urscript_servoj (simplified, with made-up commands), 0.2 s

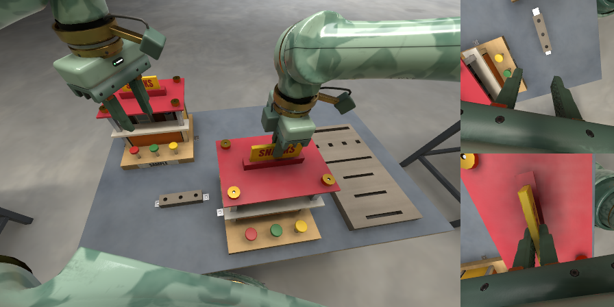R joints 112 21 -99 109 132 -100 7, 411 -42 267, 0 -1 -100, -94 -33 0, 8. L joints 106 58 -72 126 160 -136 -159, 367 240 356, 0 0 -100, -98 22 0, 42. Torso joints 316. Base. Camera 147 14 584, 59 12 -80, 19 -98 0
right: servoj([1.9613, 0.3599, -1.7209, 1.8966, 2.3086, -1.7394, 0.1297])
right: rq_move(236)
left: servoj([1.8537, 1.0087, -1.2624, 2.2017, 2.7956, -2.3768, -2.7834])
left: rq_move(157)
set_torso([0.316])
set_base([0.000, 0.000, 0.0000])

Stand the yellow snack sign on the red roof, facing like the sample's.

right: servoj([1.9488, 0.3592, -1.7250, 1.8954, 2.2934, -1.7335, 0.1272])
right: rq_move(255)
left: servoj([1.8537, 1.0076, -1.2628, 2.2006, 2.7954, -2.3772, -2.7833])
set_base([0.000, 0.000, -0.0005])
